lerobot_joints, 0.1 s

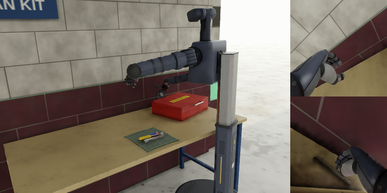R joints 41 35 -50 58 31 -53 47, 637 -360 55, -11 5 -99, 91 -39 -12, 0, tips 16 48 120, 21 56 124, 5 52 123, -12 56 120, -28 59 109. L joints 75 54 -90 118 21 -51 72, 582 142 323, 37 -12 -92, -88 27 -39, 30, tips 15 -24 124, 21 -70 125, 4 -70 126, -13 -69 122, -27 -72 109. Torso joints 872. Base. Camera -571 1520 697, 58 -77 -25, -81 -59 -4
{"right_j1.pos": 41.2, "right_j2.pos": 34.6, "right_j3.pos": -50.1, "right_j4.pos": 58.2, "right_j5.pos": 31.0, "right_j6.pos": -53.2, "right_j7.pos": 47.4, "right_grip.pos": 0, "right_thumb_x.pos": 15.8, "right_thumb_y.pos": 47.9, "right_thumb_z.pos": 119.5, "right_index_x.pos": 20.7, "right_index_y.pos": 56.2, "right_index_z.pos": 123.6, "right_middle_x.pos": 4.6, "right_middle_y.pos": 52.1, "right_middle_z.pos": 123.0, "right_ring_x.pos": -11.8, "right_ring_y.pos": 56.2, "right_ring_z.pos": 120.1, "right_little_x.pos": -27.6, "right_little_y.pos": 58.6, "right_little_z.pos": 108.8, "left_j1.pos": 75.3, "left_j2.pos": 53.6, "left_j3.pos": -89.6, "left_j4.pos": 118.2, "left_j5.pos": 21.1, "left_j6.pos": -51.1, "left_j7.pos": 71.9, "left_grip.pos": 31, "left_thumb_x.pos": 14.9, "left_thumb_y.pos": -24.4, "left_thumb_z.pos": 124.4, "left_index_x.pos": 21.1, "left_index_y.pos": -69.5, "left_index_z.pos": 125.2, "left_middle_x.pos": 3.9, "left_middle_y.pos": -69.5, "left_middle_z.pos": 125.5, "left_ring_x.pos": -12.7, "left_ring_y.pos": -69.3, "left_ring_z.pos": 122.0, "left_little_x.pos": -27.4, "left_little_y.pos": -71.9, "left_little_z.pos": 109.1, "t1.pos": 871.5, "forward.pos": 0.0, "left.pos": 0.0, "turn_left.pos": 0.0}

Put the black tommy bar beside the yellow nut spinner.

{"right_j1.pos": 41.4, "right_j2.pos": 35.0, "right_j3.pos": -49.8, "right_j4.pos": 59.2, "right_j5.pos": 31.3, "right_j6.pos": -54.2, "right_j7.pos": 47.3, "right_grip.pos": 3, "right_thumb_x.pos": 15.5, "right_thumb_y.pos": 38.1, "right_thumb_z.pos": 124.0, "right_index_x.pos": 21.4, "right_index_y.pos": 56.9, "right_index_z.pos": 125.3, "right_middle_x.pos": 3.7, "right_middle_y.pos": 56.0, "right_middle_z.pos": 124.8, "right_ring_x.pos": -12.7, "right_ring_y.pos": 56.2, "right_ring_z.pos": 122.0, "right_little_x.pos": -27.6, "right_little_y.pos": 58.9, "right_little_z.pos": 108.8, "left_j1.pos": 75.3, "left_j2.pos": 53.6, "left_j3.pos": -89.6, "left_j4.pos": 118.1, "left_j5.pos": 21.1, "left_j6.pos": -51.1, "left_j7.pos": 71.9, "left_grip.pos": 32, "left_thumb_x.pos": 15.1, "left_thumb_y.pos": -23.8, "left_thumb_z.pos": 124.4, "left_index_x.pos": 21.0, "left_index_y.pos": -69.6, "left_index_z.pos": 125.2, "left_middle_x.pos": 3.9, "left_middle_y.pos": -69.8, "left_middle_z.pos": 125.5, "left_ring_x.pos": -12.7, "left_ring_y.pos": -69.4, "left_ring_z.pos": 122.0, "left_little_x.pos": -27.4, "left_little_y.pos": -72.0, "left_little_z.pos": 109.1, "t1.pos": 871.5, "forward.pos": -0.2, "left.pos": 0.0, "turn_left.pos": 0.0}
